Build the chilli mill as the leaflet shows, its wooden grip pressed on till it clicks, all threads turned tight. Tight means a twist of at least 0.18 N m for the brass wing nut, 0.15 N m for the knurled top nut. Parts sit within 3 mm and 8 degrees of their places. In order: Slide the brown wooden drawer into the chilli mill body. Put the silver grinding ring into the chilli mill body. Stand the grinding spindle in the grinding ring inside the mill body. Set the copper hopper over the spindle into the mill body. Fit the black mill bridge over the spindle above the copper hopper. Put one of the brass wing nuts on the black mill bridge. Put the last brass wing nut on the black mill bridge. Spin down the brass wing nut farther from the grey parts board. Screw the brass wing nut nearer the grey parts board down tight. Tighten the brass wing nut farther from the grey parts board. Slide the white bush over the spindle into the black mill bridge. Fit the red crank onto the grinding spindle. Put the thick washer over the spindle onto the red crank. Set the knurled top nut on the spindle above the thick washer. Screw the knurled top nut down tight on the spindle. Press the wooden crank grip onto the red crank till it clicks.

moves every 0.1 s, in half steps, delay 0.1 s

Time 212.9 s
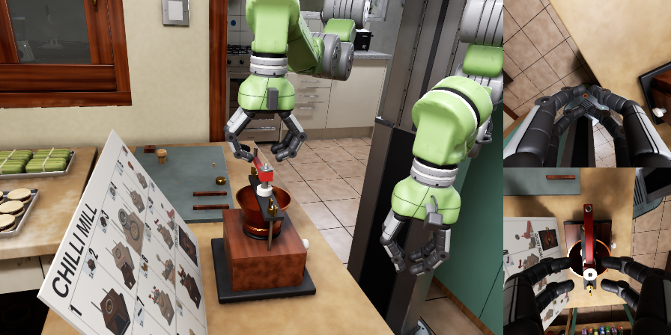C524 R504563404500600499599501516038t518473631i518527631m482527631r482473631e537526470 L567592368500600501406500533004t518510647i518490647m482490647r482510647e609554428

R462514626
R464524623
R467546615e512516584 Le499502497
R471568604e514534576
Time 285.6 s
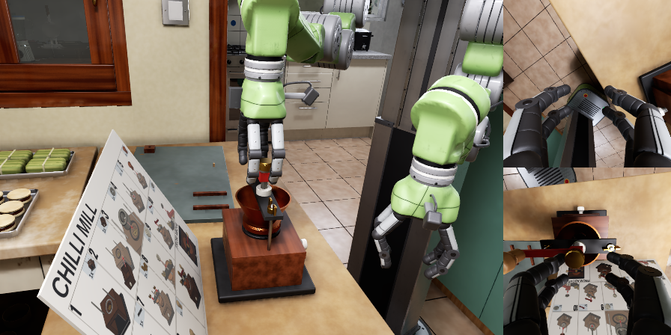C524 R504562389500600500518500402059t518462646i518537647m482537647r482462647e535515459 L567592368500600500406500534049t518533647i518467647m482467647r482533647e609557427

R499498511t500500501
R499498511t500499501
R499498511
hold
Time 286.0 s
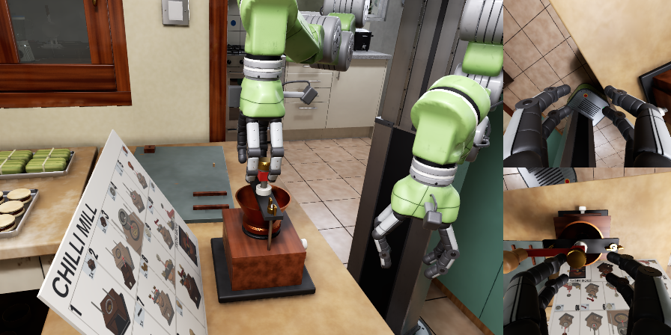C524 R503562391500600500518500402059t518462647i518537647m482537647r482462647e535515460 L567592368500600500406500534049t518533647i518467647m482467647r482533647e609557427

R502498505
hold
hold
R501490507
R500480509
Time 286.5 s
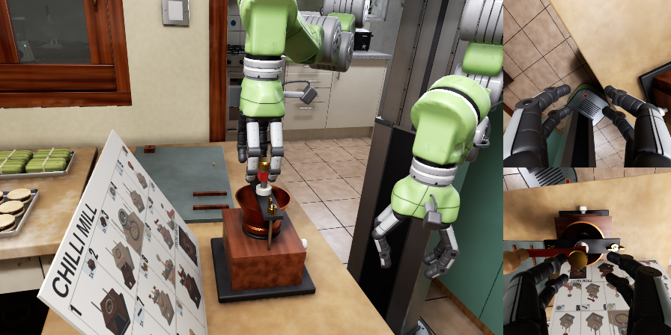C524 R503562391500600500518500402060t518462647i518537647m482537647r482462647e535516460 L567592368500600500406500534049t518533647i518467647m482467647r482533647e609557427

R503466508
R515456505
R558464500
R603484495
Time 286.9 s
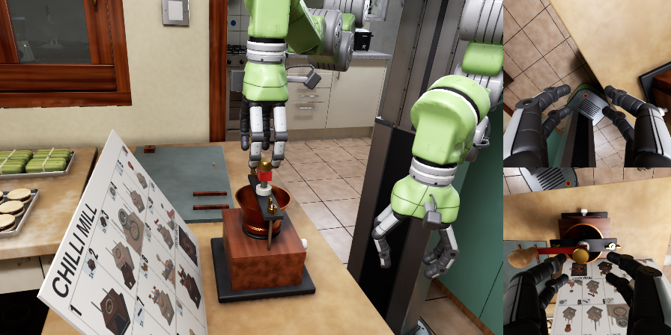C524 R505555392500600500518500402060t518462647i518537647m482537647r482462647e536512461 L566592368500600500406500534049t518533647i518467647m482467647r482533647e609557427

R631500493501498498500
R638504492
R633506493501500498500
R622506493
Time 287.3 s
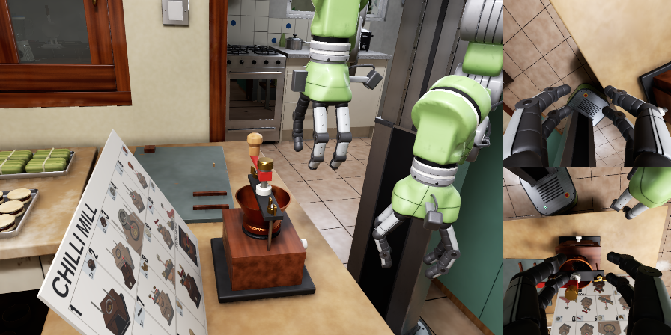C524 R532555390500600500519500402060t518462647i518537647m482537647r482462647e548515461 L567592368500600500406500534049t518533647i518467647m482467647r482533647e609557427

R593504497
R563502500
R530500502
hold
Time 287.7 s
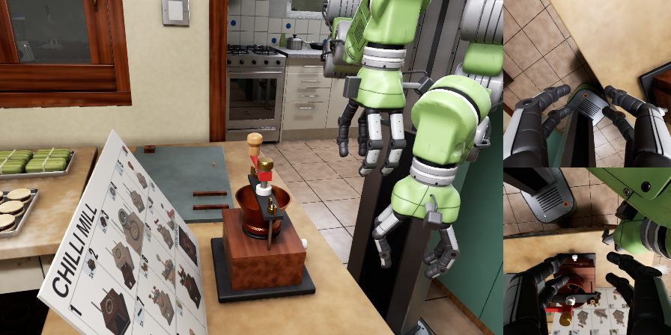C524 R549556388500600500518500402060t518462647i518537647m482537647r482462647e558518461 L567592368500600500406500534049t518533647i518467647m482467647r482533647e608557427

R501500503
hold
hold
hold
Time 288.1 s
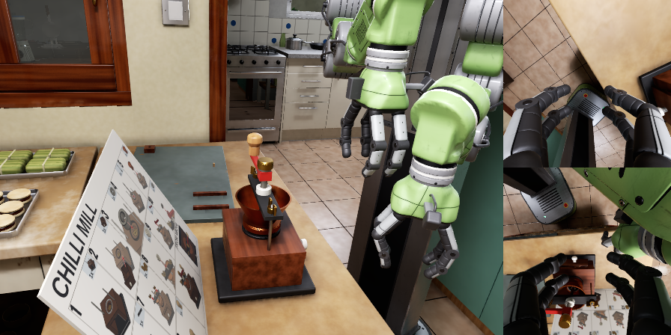C524 R549556388501600500518500402060t518462647i518537647m482537647r482462647e558518461 L567592368500600500406500534049t518533647i518467647m482467647r482533647e609557427

hold
hold
hold
hold
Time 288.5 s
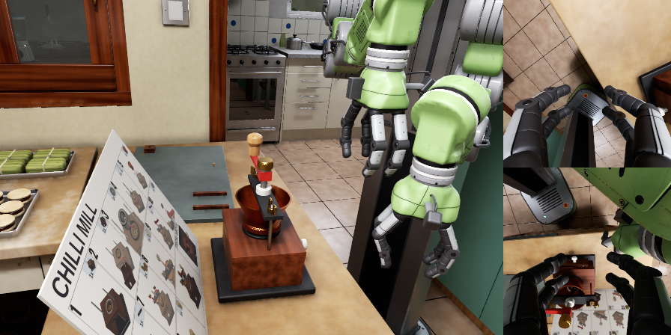C524 R549556388501600500518500402060t518462647i518537647m482537647r482462647e558518461 L567592368500600500406500534049t518533647i518467647m482467647r482533647e609557427

hold
hold
hold
hold
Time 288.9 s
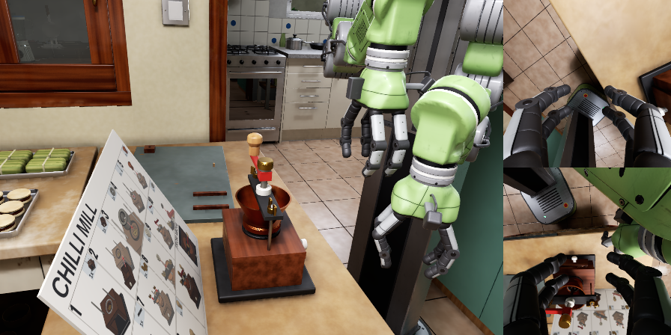C524 R549556388501600500518500402060t518462647i518537647m482537647r482462647e558518461 L567592368500600500406500534049t518533647i518467647m482467647r482533647e609557427

done
